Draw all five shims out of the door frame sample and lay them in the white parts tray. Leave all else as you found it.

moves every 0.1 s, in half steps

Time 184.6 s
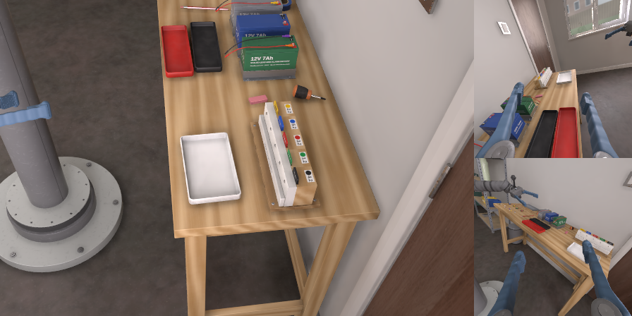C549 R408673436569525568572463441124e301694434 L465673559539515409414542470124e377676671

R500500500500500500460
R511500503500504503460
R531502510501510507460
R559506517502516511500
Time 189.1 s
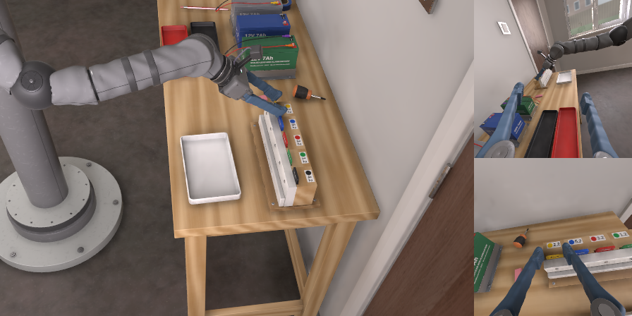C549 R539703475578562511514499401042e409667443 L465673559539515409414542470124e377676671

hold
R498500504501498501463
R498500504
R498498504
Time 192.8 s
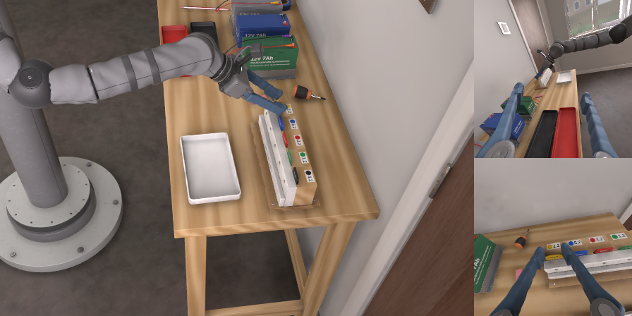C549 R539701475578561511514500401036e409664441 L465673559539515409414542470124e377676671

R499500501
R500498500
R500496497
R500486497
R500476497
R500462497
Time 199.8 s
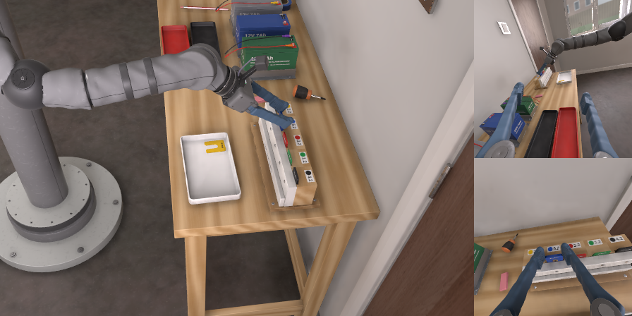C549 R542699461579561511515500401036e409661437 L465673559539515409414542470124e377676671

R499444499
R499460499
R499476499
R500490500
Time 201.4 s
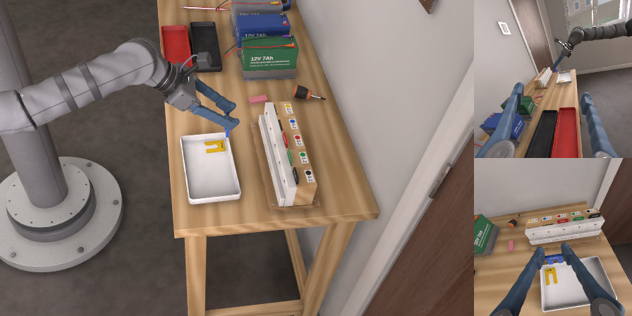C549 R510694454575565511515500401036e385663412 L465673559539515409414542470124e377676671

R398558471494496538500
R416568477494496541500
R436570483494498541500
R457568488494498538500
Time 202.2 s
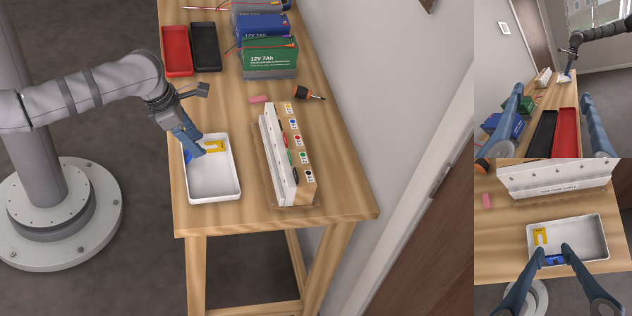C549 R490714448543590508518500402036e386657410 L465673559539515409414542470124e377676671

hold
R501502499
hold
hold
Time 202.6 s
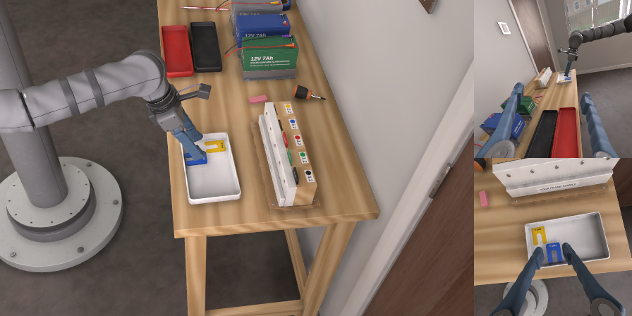C549 R490715448541591507518500402042e387657410 L465673559539515409414542470124e377676671

hold
hold
hold
hold
R506474500500500497500
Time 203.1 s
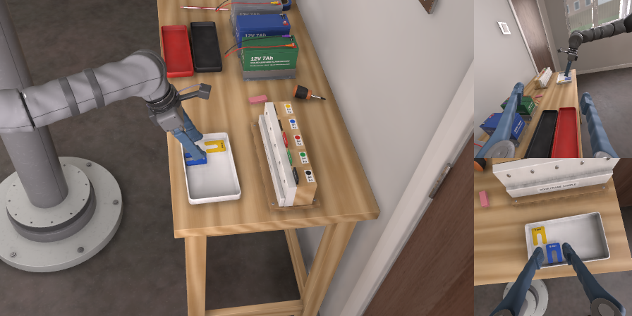C549 R490715448541591507518500402042e387657411 L465673559539515409414542470124e377676671

R514448501500500494500
R540422502502500485500
R565416500505502476500
R593418501507502469500
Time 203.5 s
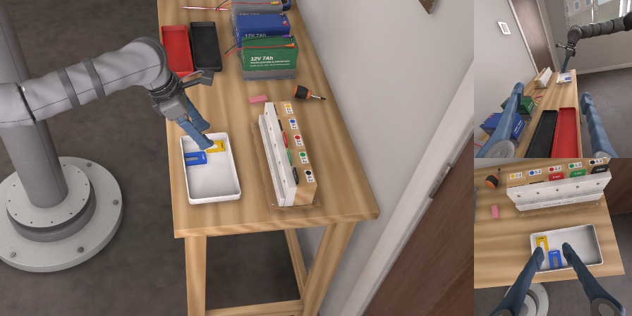C549 R494706449546588508518500402042e388654410 L465673559539515409414542470124e377676671

R612426501506502465500
R624442503506502465500
R630454500504502463500
R630466500504502463500
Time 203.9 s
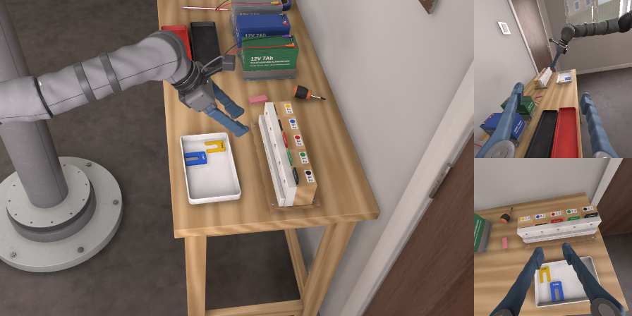C549 R517693449565575511516501401042e396655417 L465673559539515409414542470124e377676671

R625476500504502463500
R609490501503504470500
R592502500504504478500
R568518500501502486500
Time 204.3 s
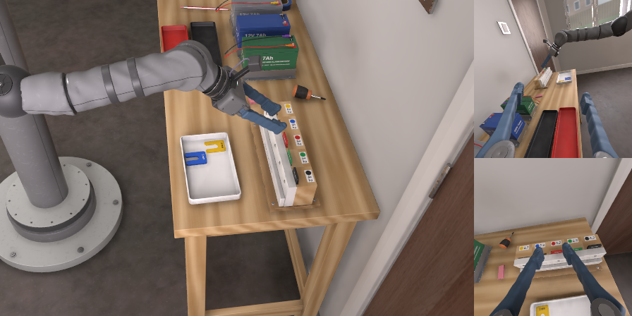C549 R537690449577563512515501401042e405657428 L465673559539515409414542470124e377676671

R547534501
R524550500
R511558500
R501552499
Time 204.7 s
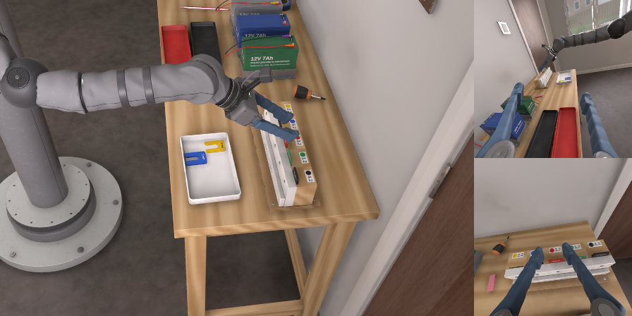C549 R543697449579560512515500401042e409659435 L465673559539515409414542470124e377676671

R500538500
R500522500
hold
hold
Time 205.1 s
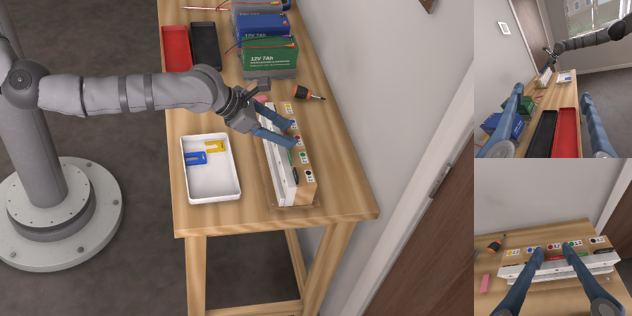C549 R543702449579560512515499401042e408661436 L465673559539515409414542470124e377676671

hold
hold
R500500500501500501460
R500500500500500500460
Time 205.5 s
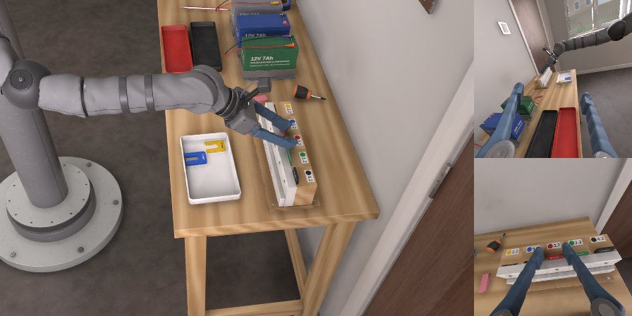C549 R543703449579560512515500401042e408661436 L465673559539515409414542470124e377676671

R500500500500500500460
R499500501500500500460
R498500504
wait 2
R499498501
R500492497
R500482497
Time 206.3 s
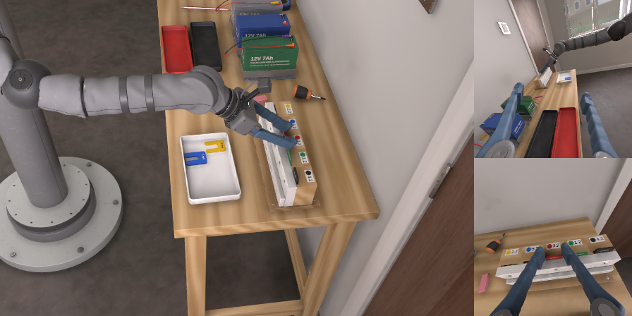C549 R543703448579560512515500401036e408661436 L465673559539515409414542470124e377676671

R500468497
R499454499
R499446499
R500448500
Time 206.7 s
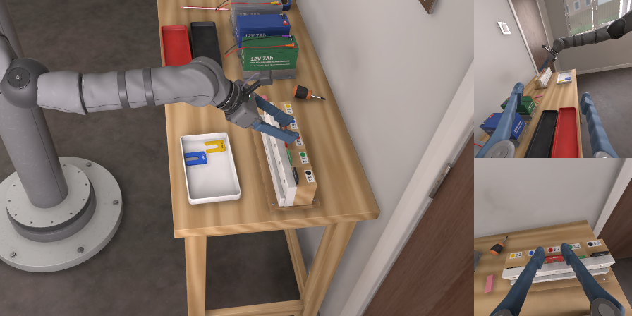C549 R543697448579560512515500401036e409658434 L465673559539515409414542470124e377676671

R500462500
R500478500
hold
hold
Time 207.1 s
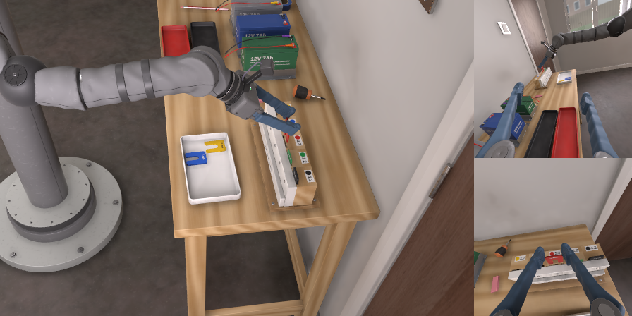C549 R543690448579560512515500401036e409656433 L465673559539515409414542470124e377676671

hold
R478500496
R452500492
R423502487e432534435
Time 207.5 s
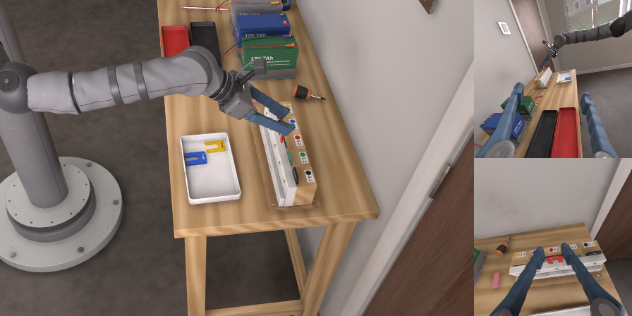C549 R538690447579560511514499401036e406657429 L465673559539515409414542470124e377676671

R403508486
R389518485501498507500
R385530484499498514500
R389548485497496527500
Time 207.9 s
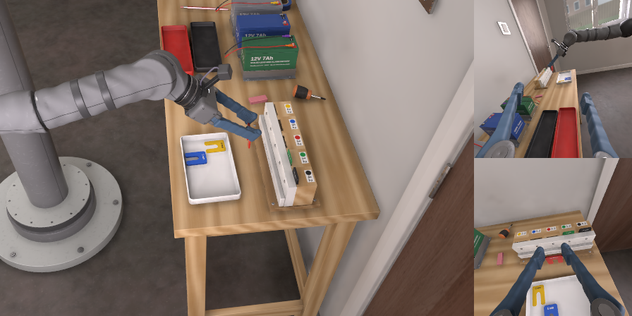C549 R522693444577562511514500401036e391662417 L465673559539515409414542470124e377676671

R399564487496496537500
R421574491495496542500
R442578493494496544500
R465574494492498545500
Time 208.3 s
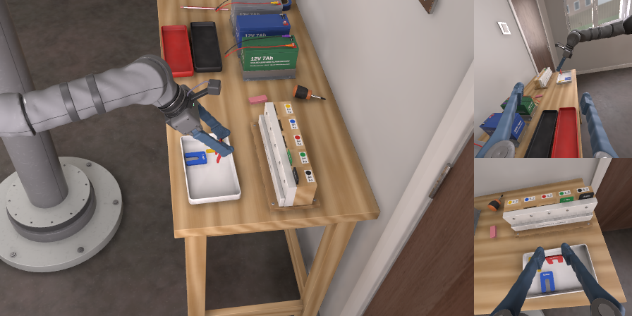C549 R507705443561578510517500401036e387660412 L465673559539515409414542470124e377676671

R480564496492498542500
R489548500494498532500
R494532500495498521510
R497518500497500511505
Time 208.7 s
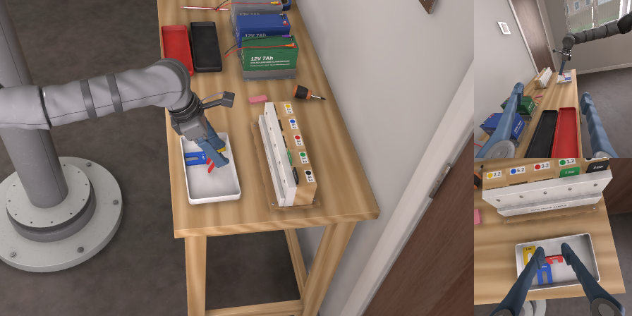C549 R504714442544590508518500402036e394656416 L465673559539515409414542470124e377676671

hold
hold
hold
hold
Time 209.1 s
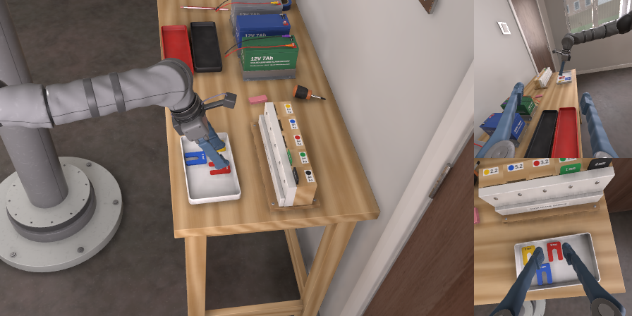C549 R504715442542591507518500402042e396656417 L465673559539515409414542470124e377676671

hold
hold
R503478500501500499500
R510454499502500496500
R527428494502500485500
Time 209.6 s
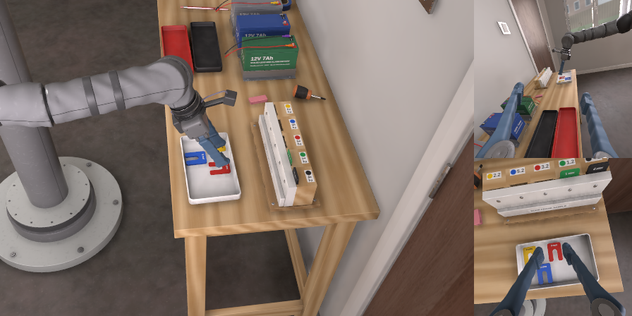C549 R504712442543590508518500402042e396655417 L465673559539515409414542470124e377676671

R547416492505500473500
R571416489506502465500
R590422486506502462500
R604436483506502462500
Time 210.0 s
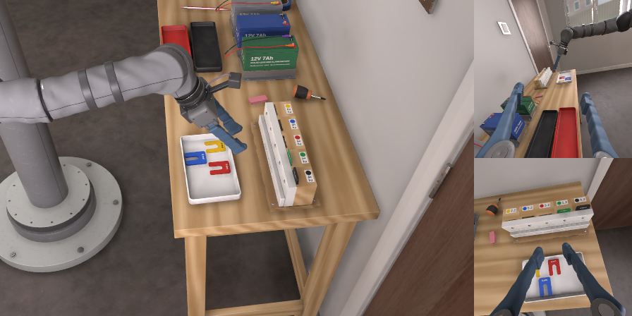C549 R516698440558581510517500401042e396653416 L465673559539515409414542470124e377676671

R611448482507502461500
R608464482506504459500
R601478483506504459500
R586494484504502466500
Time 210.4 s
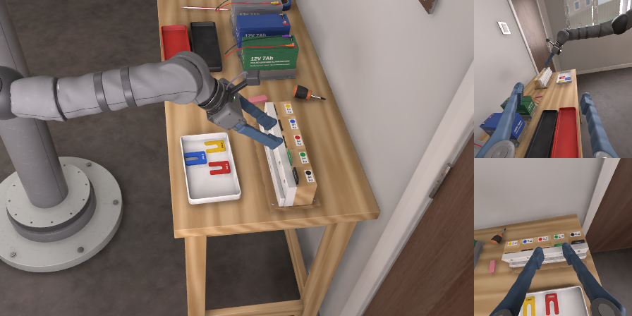C549 R535690437575565512516500401042e402655424 L465673559539515409414542470124e377676671

R571508486502502476500
R549526491501502486500
R529540496
R511552498
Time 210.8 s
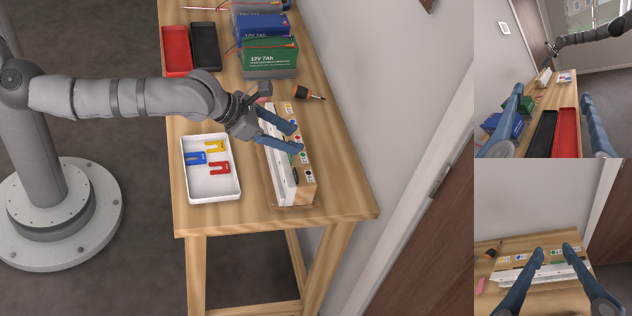C549 R544693435582556513515500401042e408657432 L465673559539515409414542470124e377676671

R504554499
R501546499
R500534500
R500520500
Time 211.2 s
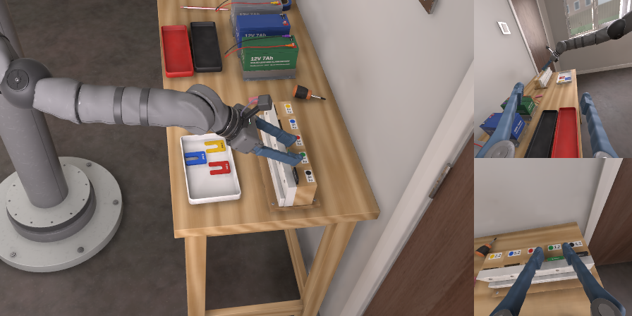C549 R545701435582556512515500401042e409659435 L465673559539515409414542470124e377676671

hold
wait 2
R500500500500500500460
R500500500500500500460
R500500500500500500460
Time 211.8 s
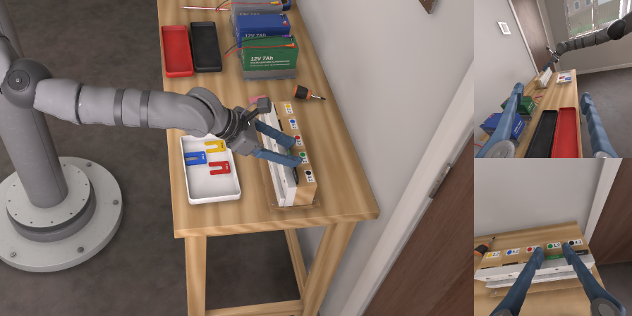C549 R545703435582556512515500401042e409660435 L465673559539515409414542470124e377676671

hold
hold
R498500504501500501463
R500498503
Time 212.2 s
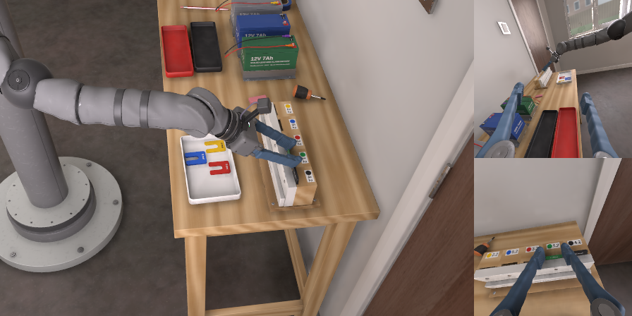C549 R545703435582556512515500401036e409660435 L465673559539515409414542470124e377676671

R500496500
R501492499
R501482499
R500468497
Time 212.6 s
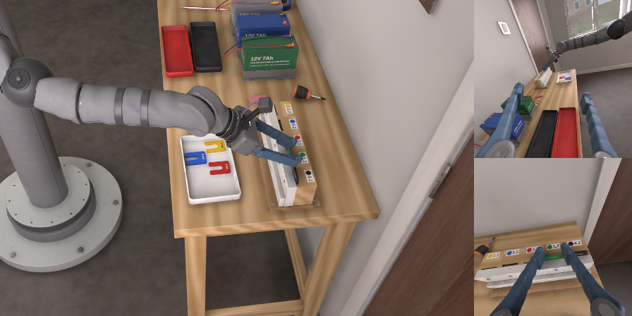C549 R545702435582557512515500401036e409659435 L465673559539515409414542470124e377676671

R501454499
R500446500500500497500
R500448500
R499462499
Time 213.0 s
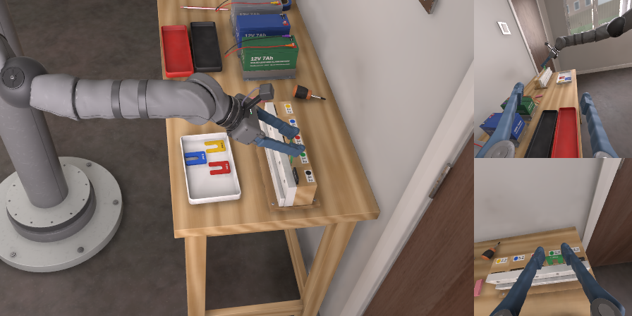C549 R545692435582556512515500401036e408656432 L465673559539515409414542470124e377676671

R499478499
hold
hold
hold
R479500498e479516484
